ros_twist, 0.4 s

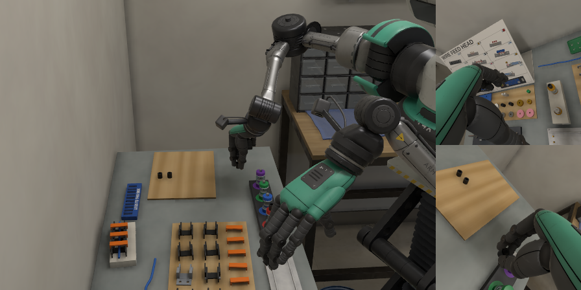R 361 -370 121, 2 -1 -100, -9 -100 1, 4, tips 14 36 125, 25 55 126, 6 56 125, -10 42 57, -21 41 52. L 564 191 321, 0 0 -100, -100 0 0, 96, tips 15 12 123, 21 -106 124, 4 -106 125, -13 -107 122, -28 -104 102. Base. Camera 958 721 827, -39 -79 -47, -90 44 0

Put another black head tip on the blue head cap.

right_twist: {linear: {x: -0.062, y: 0.193, z: -0.025}, angular: {x: 0.01, y: -0.01, z: -0.21}}
right_gripper: {position: 0.000}
right_thumb: {thumb_x: 0.004, thumb_y: 0.002, thumb_z: -0.002}
right_index: {index_x: 0.000, index_y: -0.002, index_z: -0.003}
right_middle: {middle_x: 0.000, middle_y: 0.000, middle_z: 0.000}
right_ring: {ring_x: 0.000, ring_y: 0.000, ring_z: 0.000}
right_little: {little_x: 0.000, little_y: 0.000, little_z: 0.000}
left_twist: {linear: {x: 0.000, y: 0.000, z: 0.000}, angular: {x: 0.00, y: 0.00, z: 0.00}}
left_gripper: {position: 0.096}
left_thumb: {thumb_x: 0.000, thumb_y: 0.000, thumb_z: 0.000}
left_index: {index_x: 0.000, index_y: 0.000, index_z: 0.000}
left_middle: {middle_x: 0.000, middle_y: 0.000, middle_z: 0.000}
left_ring: {ring_x: 0.000, ring_y: 0.000, ring_z: 0.000}
left_little: {little_x: 0.000, little_y: 0.000, little_z: 0.000}
cmd_vel: {linear: {x: 0.000, y: 0.000}, angular: {z: 0.000}}
